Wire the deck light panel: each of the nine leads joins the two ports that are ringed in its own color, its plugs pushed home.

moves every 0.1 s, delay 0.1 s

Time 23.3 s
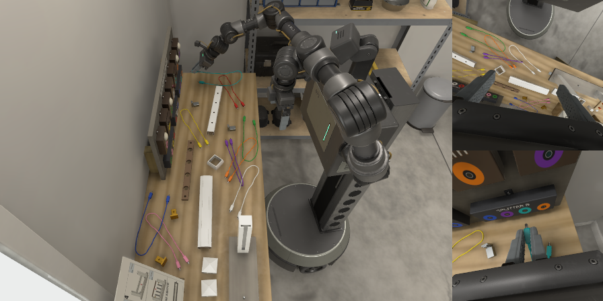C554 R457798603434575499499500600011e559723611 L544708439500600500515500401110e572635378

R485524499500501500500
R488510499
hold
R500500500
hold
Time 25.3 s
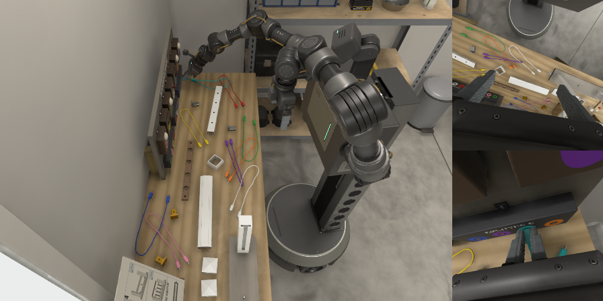C554 R441811602436577501502501600011e541727602 L544707439500600500515500401110e572635378

R501499500
hold
R501499500
hold
L500500500
R502499500500500500514
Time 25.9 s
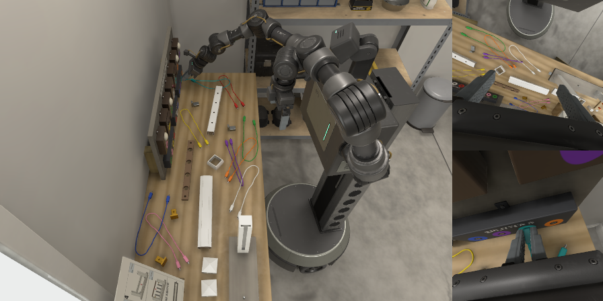C554 R441811602434575501502500600011e542727602 L543707439500600500515500401110e572635378

hold
hold
hold
R499500500
R498501499 L500500499
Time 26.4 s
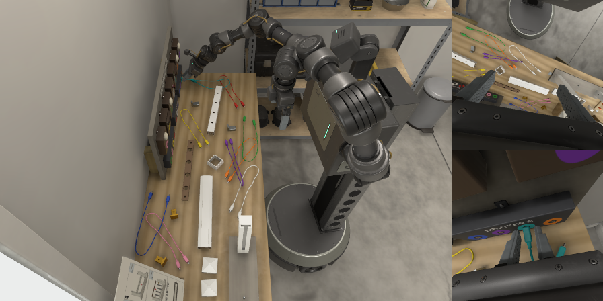C554 R442811602434575501502500600025e543727603 L544707440500600500515500401110e571635378

hold
R500500499
hold
R502498500
R509491500500501500500
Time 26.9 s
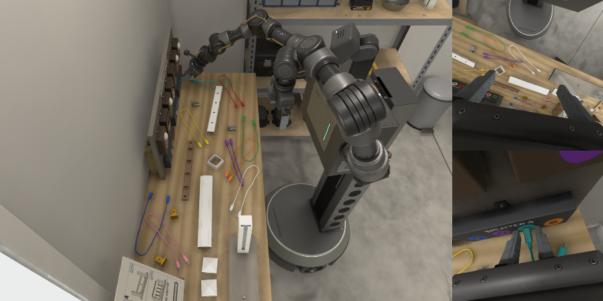C554 R442811602434575501502500600025e542727602 L544707439500600500515500401110e572635378

R517483501500503500500
R522480503500509500500
R523483505500515500500
R520490507500519499500
R517495510500521499500
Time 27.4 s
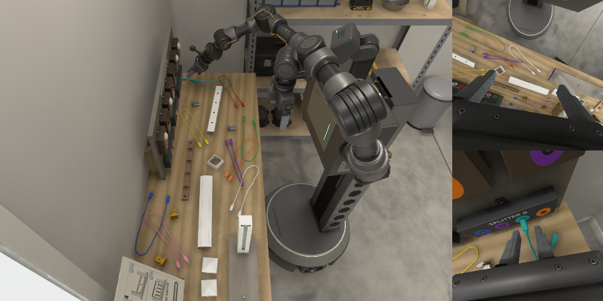C554 R450804603435575510516500599025e550724607 L544707439500600500515500401110e572635378

R513499513500521499500
R511502517500521499500
R509505520500521499500
R508506521500521499500e487499494
R507506519500518499500
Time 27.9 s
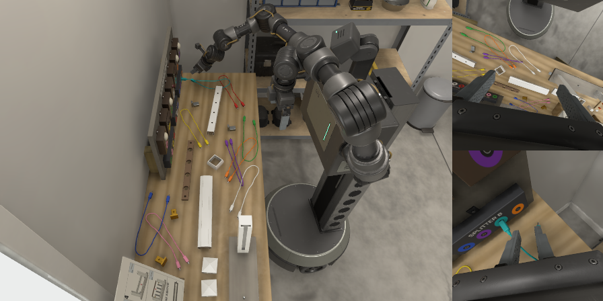C554 R456804609442576530546500589025e550724607 L544707439500600500515500401110e572635378

R505505515500514499500
R503503509500508499500
R501501503500504500500
hold
hold
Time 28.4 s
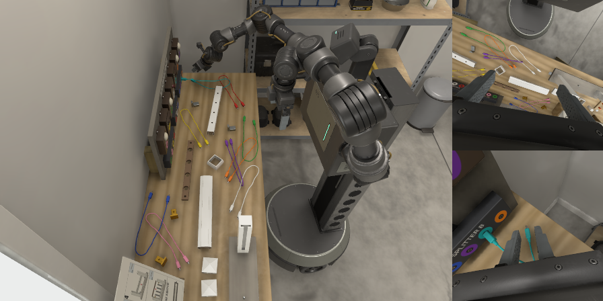C554 R458806616450576541563500577025e546724605 L544707439500600500515500401110e572635378

hold
hold
R497510500500499500500
R494521501
R492532501500499500500
R490535501500499500500
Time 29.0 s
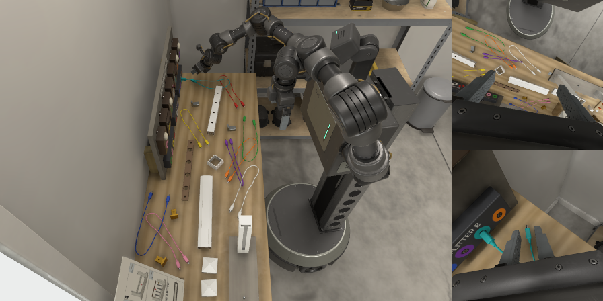C554 R457811616450576540563500578025e545725604 L544707439500600500515500401110e572635378

R491533501
R493528501500499500500
R496522501
R497517501
R498510500
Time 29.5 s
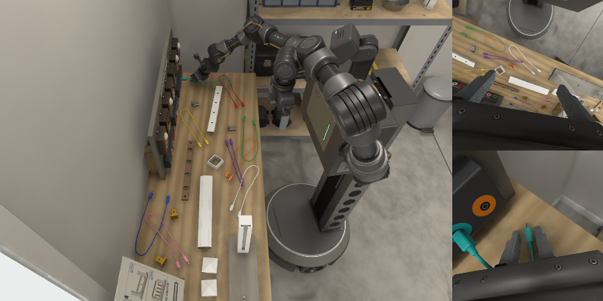C554 R453826617449577540562500579025e538733599 L544707439500600500515500401110e572635378

hold
R500500500
hold
hold
R500499500500500500474
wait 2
R500500500
hold
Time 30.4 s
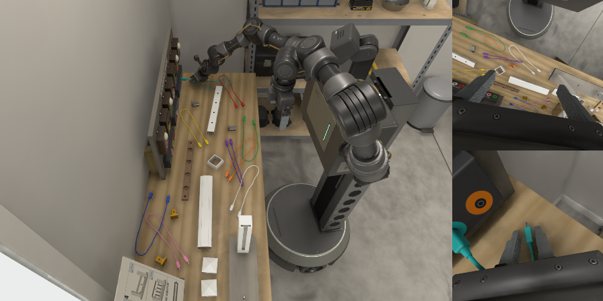C554 R453827617449577540562500579025e537734598 L544708439500600500515500401110e572635378

hold
hold
hold
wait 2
R504487500
R507473499500499500500
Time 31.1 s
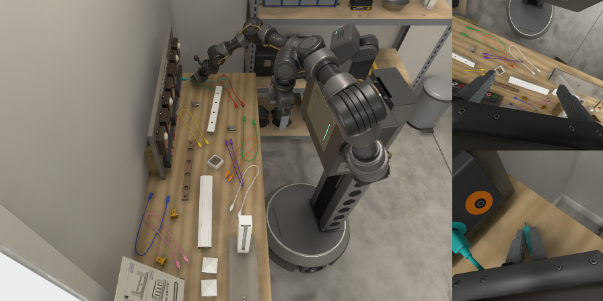C554 R453827617449577540562500579012e537734598 L544708439500600500515500401110e572635378

R508458498500497500500e519475517
R507452494500494500500
R504446491500491500500
R502444488500488500500
R501444482500485500500
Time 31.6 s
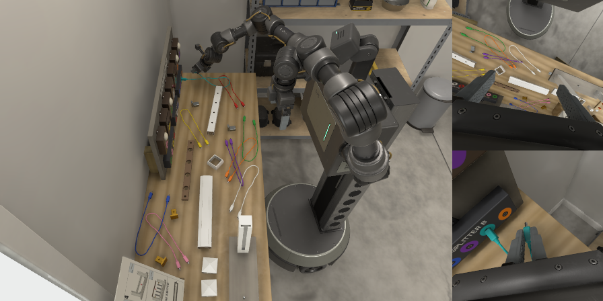C554 R456806614446576535554500584012e546725605 L544707439500600500515500401110e572635378

R501447475500484501500
R502454464500484501500
R502463455500485501500
R502473446500485500500
R502482443500485500500
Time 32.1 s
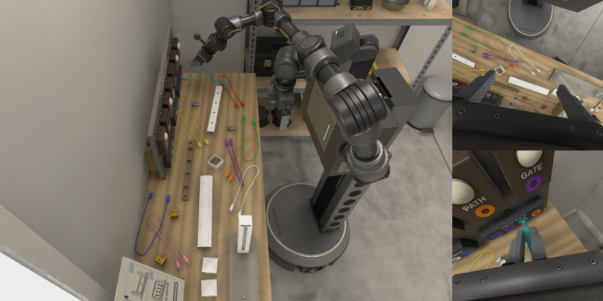C554 R457783598437575520531500595012e555719610 L544707439500600500515500401110e572635378

R502488440500485500500e489491494
R502491441500486500500e485493493
R498493444500487501500e481494491
R494498451500488500500e480497489
R485502466500491500500
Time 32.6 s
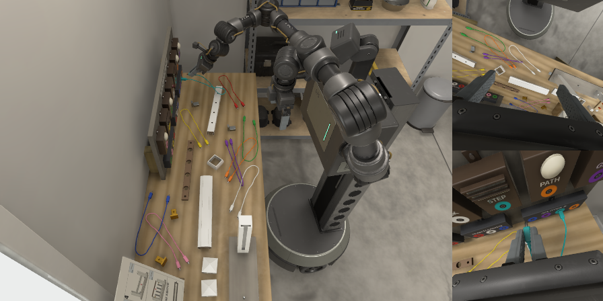C554 R457778571434575506508500600012e550716607 L544708439500600500515500401110e572635378

R480506483500494500500
R484506495
hold
hold
hold
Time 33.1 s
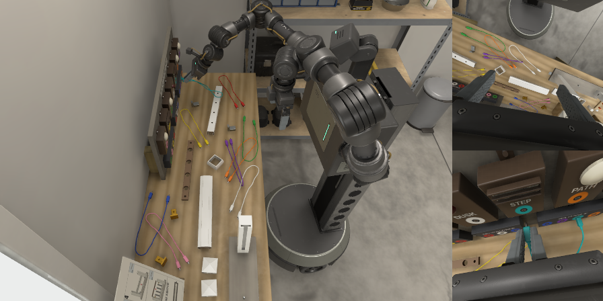C554 R450780564434575501501500600012e543715603 L543708439500600500515500401110e572635378

hold
hold
R490500500
R482499500
R479499499
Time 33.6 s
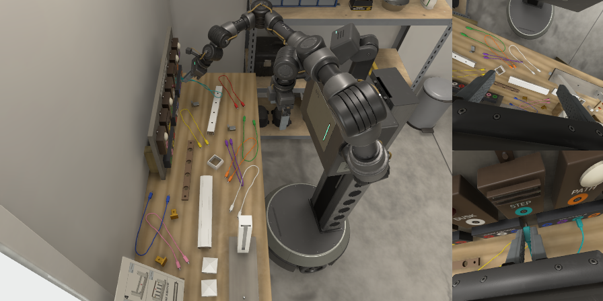C554 R448780564434575501501500600012e542715603 L544707439500600500515500401110e572635378

R482499499
R485500500
R486499500
R484499500499501501500
R481499500
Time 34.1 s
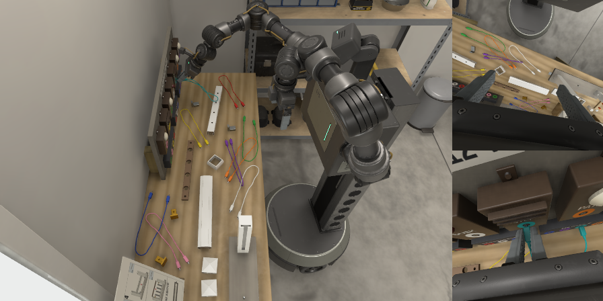C554 R442780564435576500501500600011e537715599 L545707439499600500515500401110e572635378

R484499500
hold
R490499501
R495499501
R499499501
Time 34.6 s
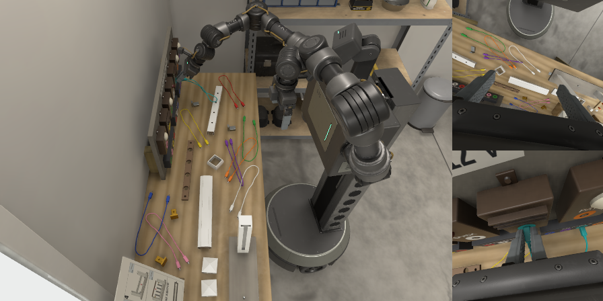C554 R441780564436577501501500600011e535715598 L545707439499600500515500401110e572635378

R500499500
R500499499
hold
R500499500 L500500500
hold
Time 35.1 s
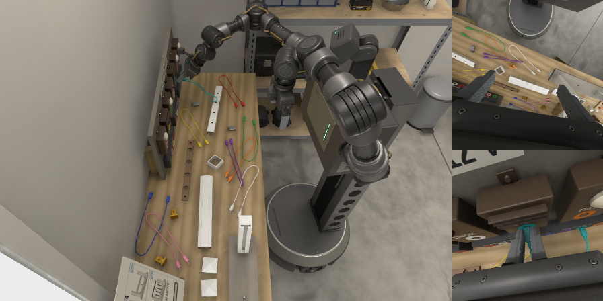C554 R441780564434575501502500600011e537715599 L544707439500600500515500401110e572635378

hold
R500499500500500501514
hold
hold
hold
hold
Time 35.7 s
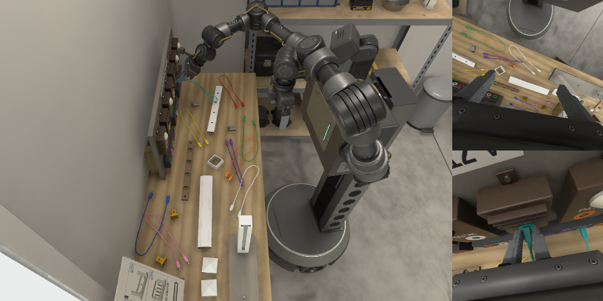C554 R441780564434575501501501600025e537716599 L544707440500600500515500401110e572635378

R500500499 L500500499
hold
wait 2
R509491499 L499498493500489499460
R518483497501502499500 L497497487500478499460
R529478487500507498500e503485501 L496495482501471498460
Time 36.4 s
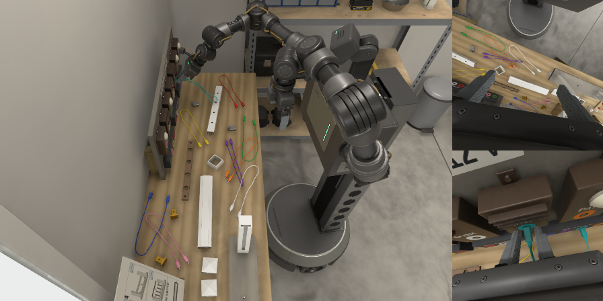C554 R442780564433575501502501600025e538715600 L543708439500600500515500401110e572635377

R536482474500513497500 L497495480501470498460
R541488465500518497500 L496495479501469498460
R541495460500520496500e463469464 L494496479501468498460
R541500459500520496500e457457451 L494496481501468499462
R542502459500521496500e454446435 L494496481501468499500
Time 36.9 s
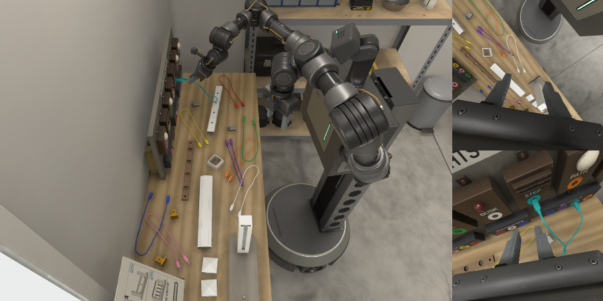C554 R459772552438577514522501597025e532707594 L541705430503600502564500423050e571637369

R544502459499521496500e458444423 L496496481502469499500
R544501459499521496500e465444413 L496495481502469499500
R544502459499521496500e473448405 L495495481502469499500e510502484
R544503460499522497500e483453399 L494495481502469499500e515499486
R544503460499522497500e493460402 L495495481502469500500
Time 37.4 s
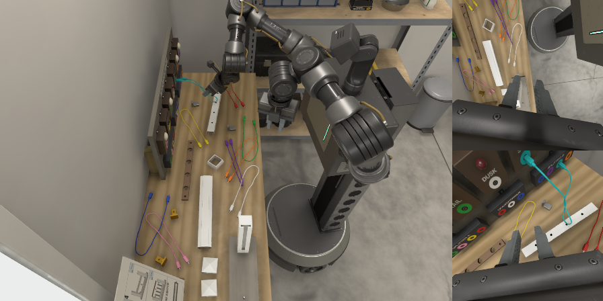C554 R479773532450581531553501585025e513681558 L538703421503600507594500467027e573639361

R545503460499521496500e500473412 L495495482501469500500
R543505460498521496500e502487428 L495495482501469500500
R541509461497521497500 L494496482502469500500e513500488
R535517466497521497500 L493496482502469501500e516500487
R529526471497521497500 L494495481502469501500
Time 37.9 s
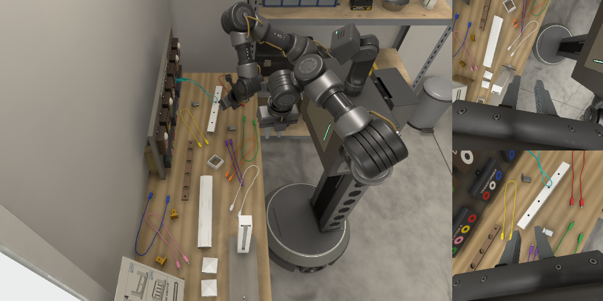C554 R499775513466584543579501561025e511670519 L535701411498599510598500519027e578640354

R520536478497521498500 L494495481501469501500
R513545484497520498500 L493495481501469501500e512500492
R507552490497519498500 L492496481501469502500e516497495
R504553493497518499500 L493495482501469502500e515498495
R503547495497516500500 L495495481501469502500e509500495
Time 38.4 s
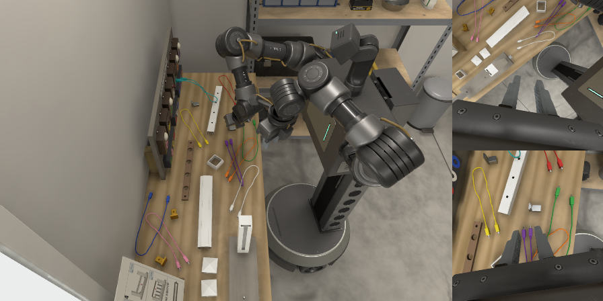C554 R509793502485587548595500531025e505686505 L532698402491599511575500566027e585640349

R502539495497513500500 L495495480501469502500e511498498
R501523497498508500500 L494495480501469502500e514495501
L494495480501469502500e511495503
L494495480500469502500e506497502
L495495480500469502500e504497503
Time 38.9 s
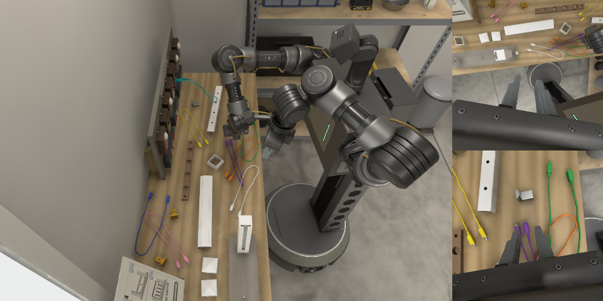C554 R509809501494588547599500513025e501701504 L529696392483598506531500595027e590639348

R500500500 L494495481500470502500e508494508
L495496482500473502500e509493509
L497497489499482501500
hold
L500500500
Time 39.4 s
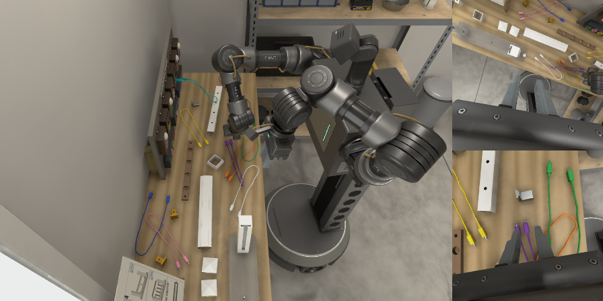C554 R509809501494588547599500513025e501701505 L526694384479598497486500599027e593637351

hold
hold
hold
R498508507500500500493
R495516515
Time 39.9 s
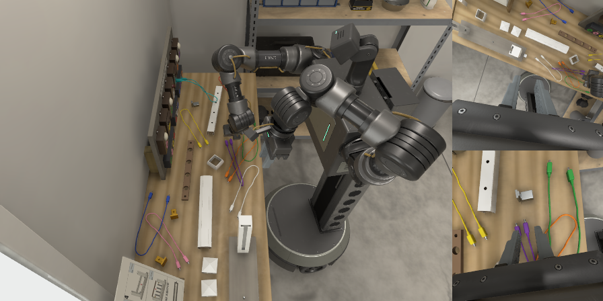C554 R509809501494588547599500513025e501701505 L526694383480598496485500599027e593637351

R492525523
R491528524500499500500
R493529519e494526517
R496526511e496531514
R499522505
